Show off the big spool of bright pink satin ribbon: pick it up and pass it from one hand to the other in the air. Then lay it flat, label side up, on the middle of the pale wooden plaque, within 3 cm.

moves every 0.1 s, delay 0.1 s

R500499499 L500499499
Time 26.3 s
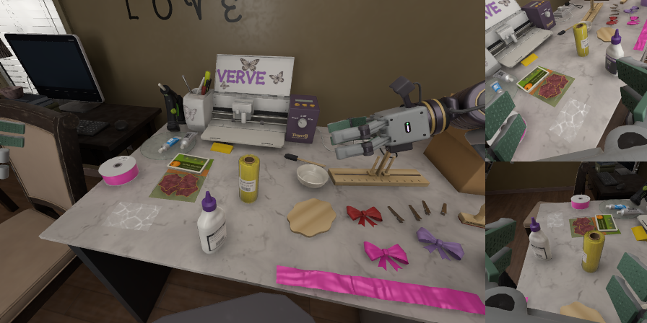C537 R548553346410539520533532589112e643588264 L397549334576546546554496416112e358592235

L500501503500499501500
L498505509499498502500
L496511519498497503500
L494517530496495504500
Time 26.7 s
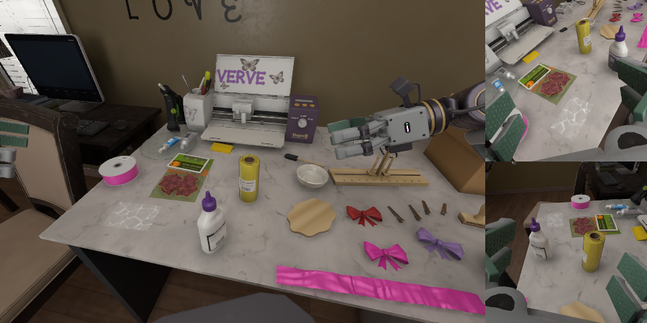C537 R548553346410539520533532589112e643588264 L396550336575547547555496416112e357591236

L493522538495493505500
L492524542496492506500
L492526543496492507500
R501498498 L492526543495492507500
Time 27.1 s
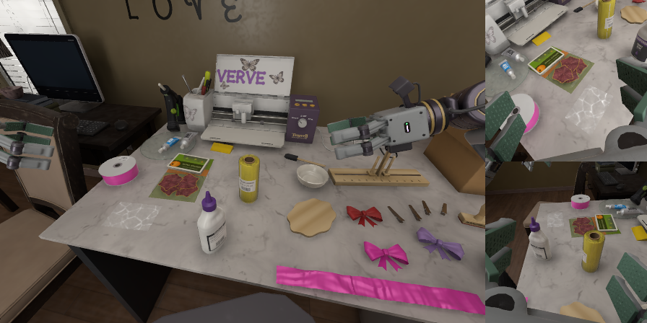C537 R548553346410539520533532589112e643588264 L393559352567555549562495422112e358588243

L492527542495492507500
L492528542496492507500
L492528542496492506500e514501531
L492528542496491506500e516501532
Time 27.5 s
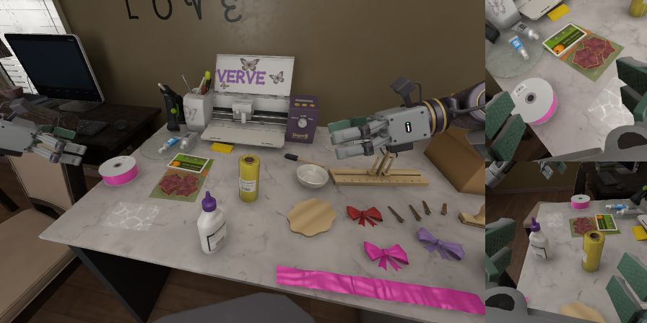C537 R548553346410539520533532589112e643588264 L389573373554566552571496430112e361587255

R500499499 L492530541496491507500
L492530541496492507500
L492529538496493506500
L493528536496493506500
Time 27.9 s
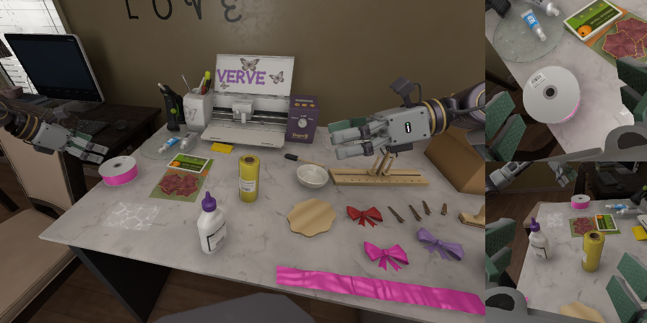C537 R548553346410539520533532589112e643588263 L386586391543574552579497439112e368586268

L494523529497494505500
L496515520498495504500
L497507510
L499502503
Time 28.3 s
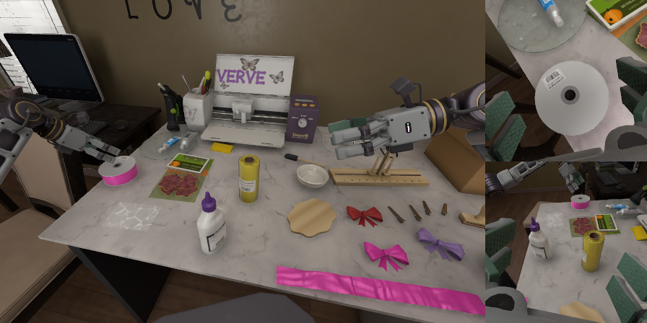C537 R548553346410539520533532589112e643588263 L384596402535579551583499445112e374583277

hold
hold
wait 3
L500497498
hold
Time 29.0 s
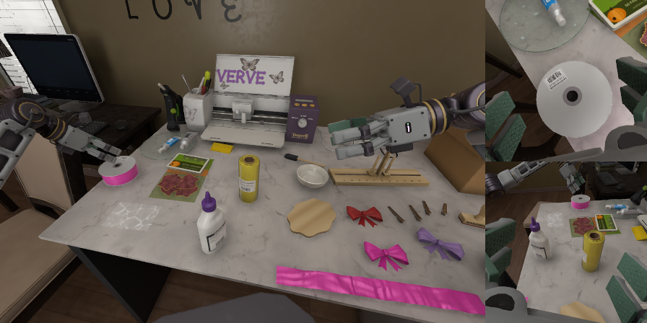C537 R548553346410539520533532589112e643588263 L384596403534579551584500445112e374583278

hold
hold
L502500503500500500466
L506502508
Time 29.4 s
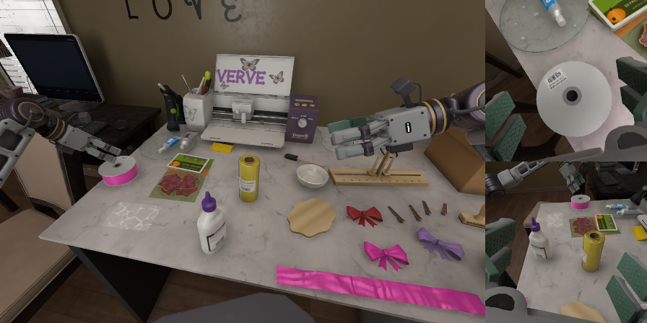C537 R548553346410539520533532589112e643588263 L384596403534579552584500445112e374583278

L511506515
L515509521
L518511526
L519512528
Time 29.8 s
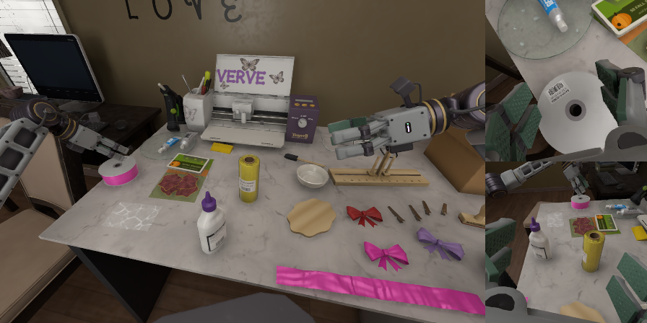C537 R548553346410539520533532589112e643588263 L387598408534579551584500445078e379582283

L517516525
L513519519
L507519510
L502516502
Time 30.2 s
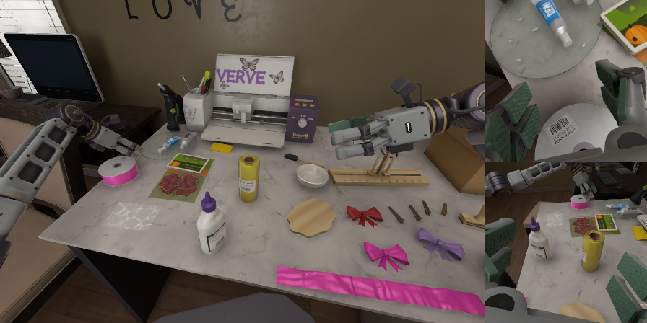C537 R548553346410539520533532589112e642588263 L395606420534579551583499445078e389579292

L496510493
L492503487
L489499483
L488499480
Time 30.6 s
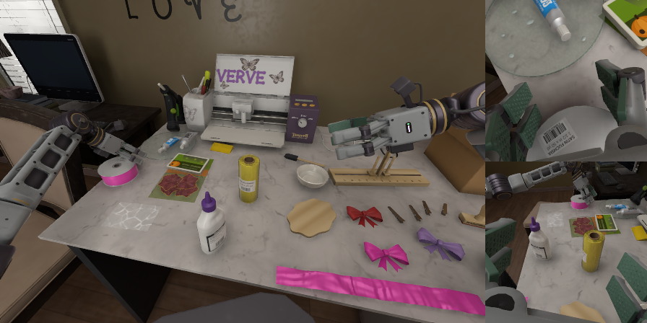C537 R548553346410539520533532589112e642588263 L394611419534579552584500445078e388582290

L488499480500500500500
L488500481
L488500481e491509487
L487500480
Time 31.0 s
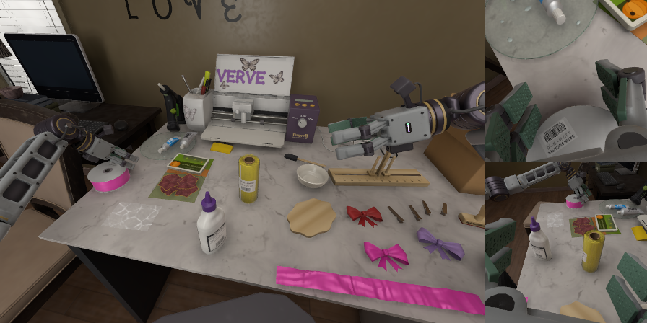C537 R548553346410539520533532589112e643588263 L390611412533579552584500445078e381586283

L487501480
L487501481
L489501483
L492501486
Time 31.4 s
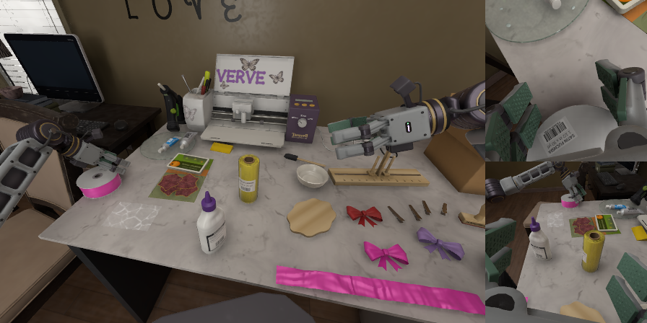C537 R548553346410539520533532589112e643588263 L385611405533579552584500445078e376589276

L495501492
hold
hold
L500492499499499497500
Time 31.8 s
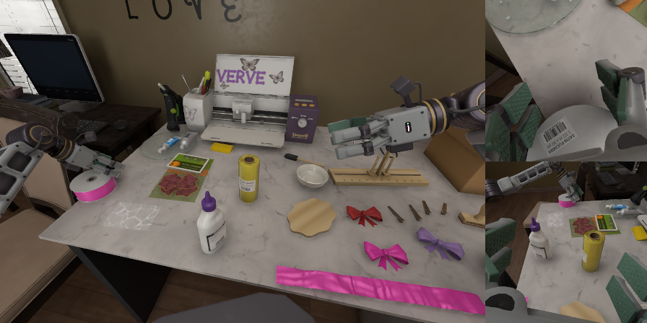C537 R548553346410539520533532589112e643588264 L382611401534579552584500445078e374590274

L500482499498498494500
L499467499498497490500
L496461496497496486500
L489469490496495484500
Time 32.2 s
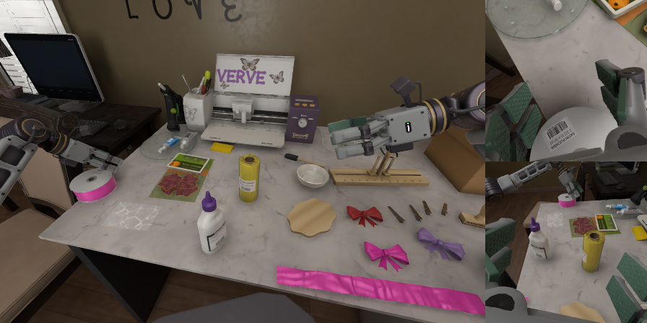C537 R548553346410539520533532589112e643588263 L382606401537578551585494447078e374587275

L481481484495494483500
L475491480495494482500
L472494478496494482500
L473495478496494482500
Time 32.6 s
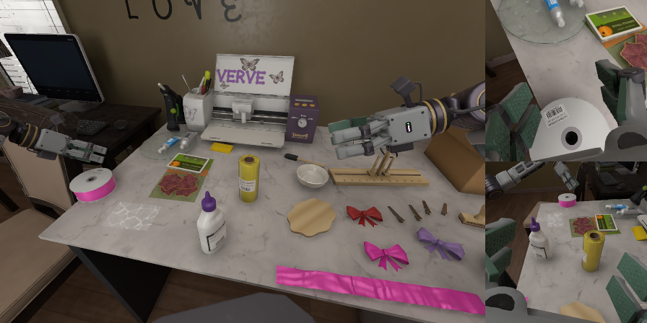C537 R548553346410539520533532589112e643588263 L375595395553569550584467456078e371585274

L475495479496494482500
L477498480495494482500
L479500482495494482500e500504497
L481503484495494482500
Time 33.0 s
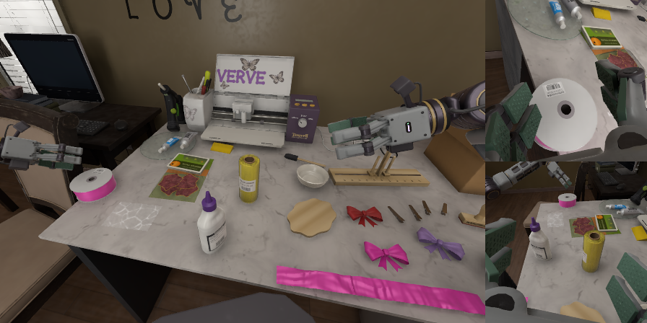C537 R548553346410539520533532589112e643588263 L364593386566556551575443467078e369586269

L484506486496494482500
L486508487496494483500
L488510489496494483500
L490512491495494482500
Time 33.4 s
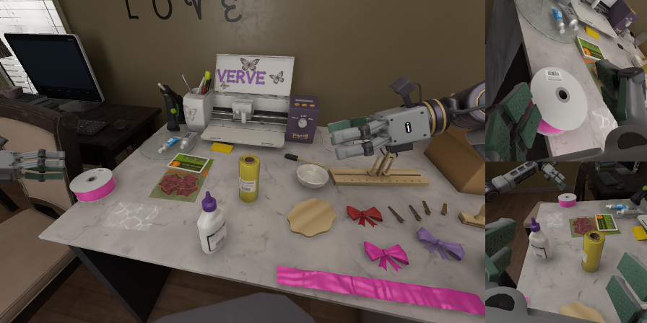C537 R548553346410539520533532589112e643588263 L356596381574541554559423477078e368589266

L492515493495495482500
L494517494496495483500
L495517494496494483500
L495517494495494482500
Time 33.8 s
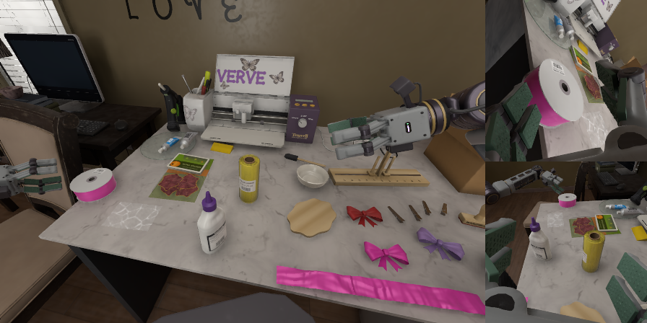C537 R548553346410539520533532589112e643588264 L352602378578526557540410486078e370593265

L494518494496494482500
L496521496496494484500
L498523497496495485500
L500518498497496488500
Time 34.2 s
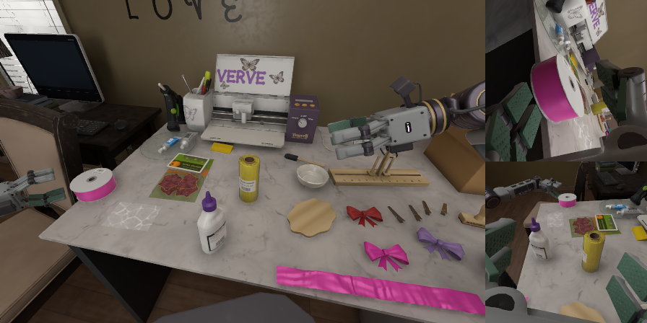C537 R548553346410539520533532589112e643588264 L349612376577508564513401496078e372598265

L501513498498497492500
L501506499
hold
L501498499
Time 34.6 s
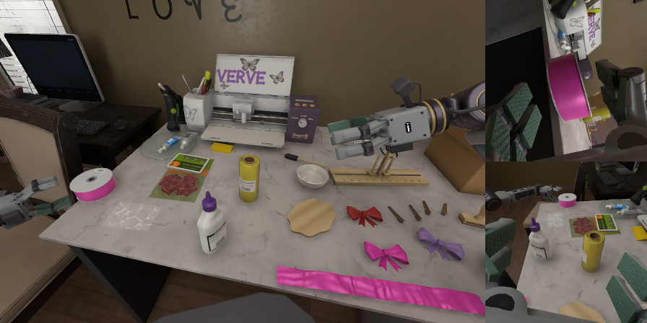C537 R548553346410539520533532589112e643588263 L349619376575500567500400500078e374600265

hold
L501498498
hold
L502498500
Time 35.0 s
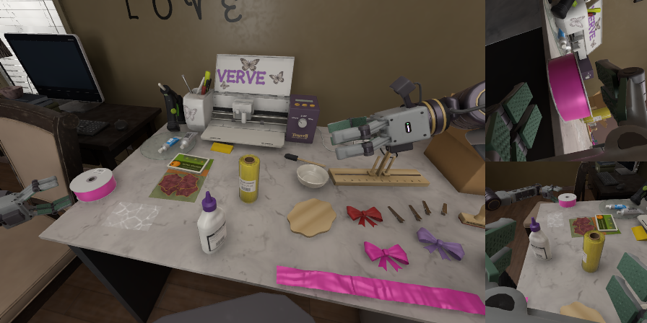C537 R548553346410539520533532589112e643588263 L349619376575500567500400500078e374600265

L505498503
L509498506
L511498508
L512498510
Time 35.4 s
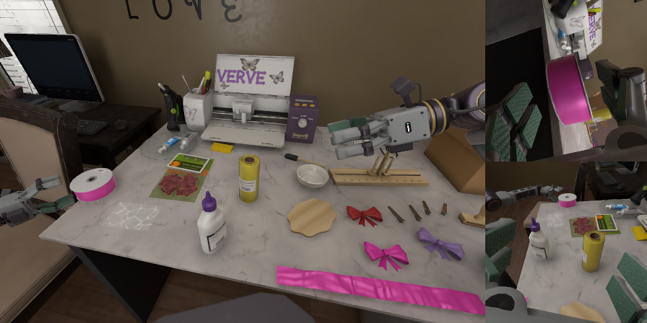C537 R548553346410539520533532589112e643588263 L351619378575500567500400500078e375600266

L513498510
L512498509
L509498507
L506498504
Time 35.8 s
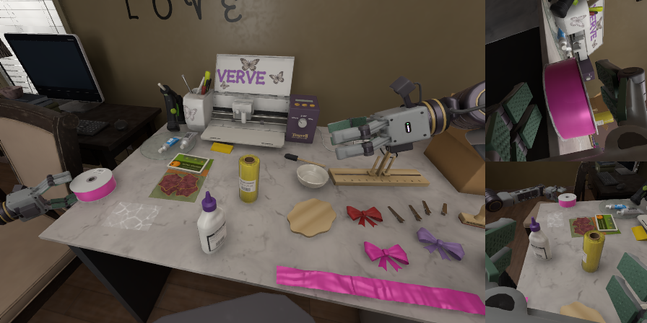C537 R548553346410539520533532589112e643588263 L356619383575500567500400500078e377601268

hold
hold
L500498498500500500460
L500498498500500500460
L501498499500500500460
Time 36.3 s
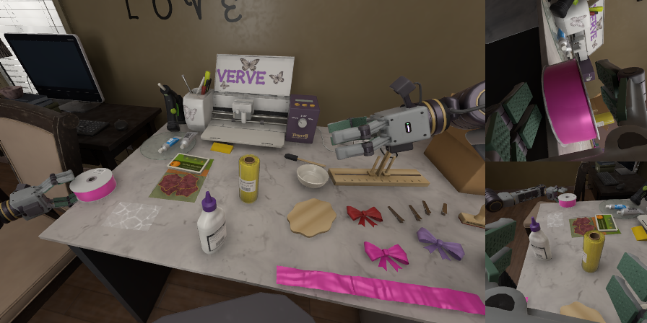C537 R548553346410539520533532589112e643588263 L357619384575500567500400500078e377601268

L501498499500500500460
hold
hold
hold
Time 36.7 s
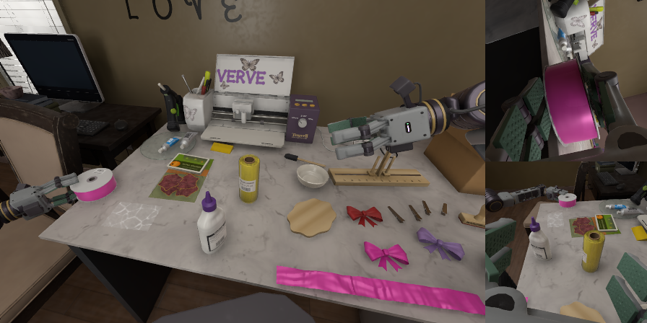C537 R548553346410539520533532589112e643588263 L357619384575500566500400500047e377601269

hold
hold
hold
L502497498
hold
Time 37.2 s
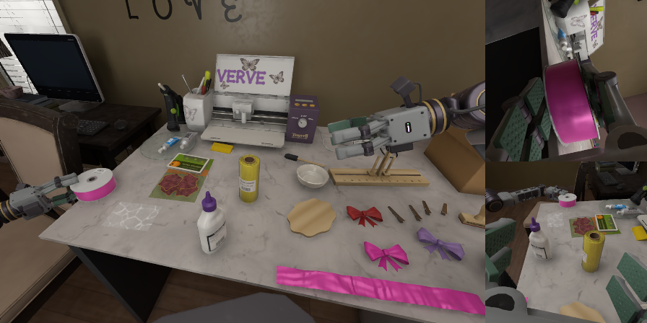C537 R548553346410539520533532589112e643588263 L357619384575501566501400500046e377601268

hold
hold
L501490499
L501482499
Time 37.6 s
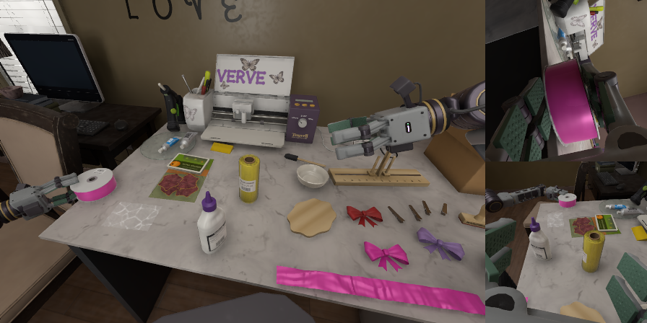C537 R548553346410539520533532589112e643588263 L357619383575501566501400500046e377601268

L501471498
L501463498e498501496
L503456498500501499500
L507454498
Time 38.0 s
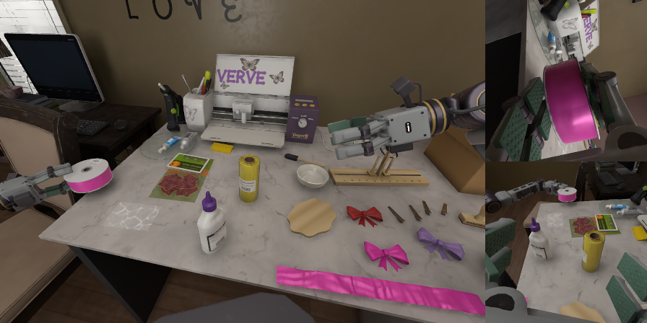C537 R548553346410539520533532589112e643588263 L357606383575501567501400500046e376602265

L514454496
L523457494501501499500
L533461492
L540466490501502499500
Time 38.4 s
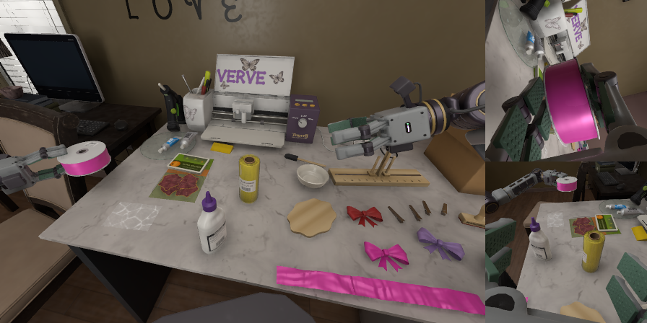C537 R548553346410539520533532589112e643588263 L365588382575500566500400500046e374604260

R500498499498501501500 L545472489
R498498499495501503500 L548474489500502500500e505513488
R496497499491501505500 L549476488e506512490
R496496500488502506500 L549476488501502499500
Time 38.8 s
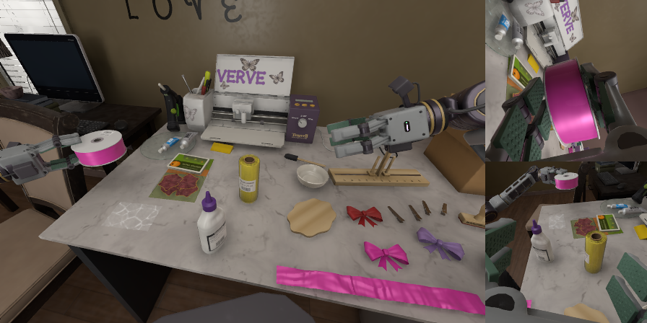C537 R548553346409537518533537587112e643588264 L385576378577501564501400501046e374609253

R495496500486503507500 L549476488501502499500
R493497500485503507500 L549476489
R493496500485503508500 L548476489500502500500
R494495500485503508474 L548476488
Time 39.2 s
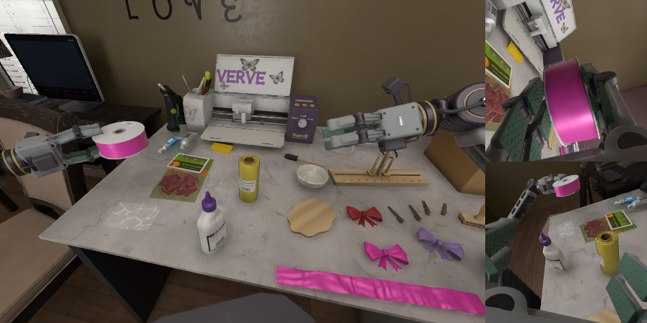C537 R545552346406532515531556577112e643586264 L403568374577500563500400500046e375613248

R494496500484503508500 L548477488e503502503
R494496500484503508500 L549478488501502499500
R494496500485503508500 L550480488
R493495500485503508500 L551481488
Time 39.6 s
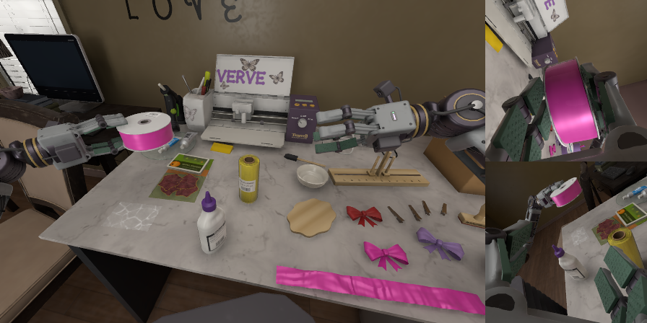C537 R542550347403522512525578558085e643585264 L427558368579500561500400500046e376613249

R493495500485503508500 L551483487500502500500
R494495500484504508500 L551484487e504498514
R494496500484503508500 L550487487500502500500e506499515
R493496500485503508500 L551489487e508499517
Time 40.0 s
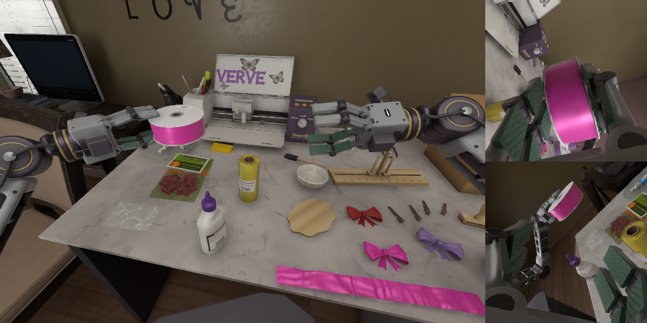C537 R540549348402513513517592536086e643585264 L450551363580500560500400500046e376611253

R493496500485503508500 L552490488500502499500
R493496500485503508500 L552491488
R494495500486503507500 L553493487500502500500
R495496500487503506500 L552494487
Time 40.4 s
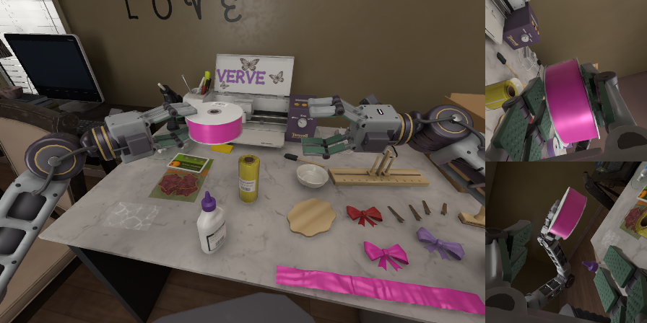C537 R537548349401504515507599514086e643586263 L473547358582500558500400500046e379611260

R496496499490502505500 L546496489
R496497499494501504500 L539497490501501499500
R497498499497501502500 L528497492
L518497495500501500500
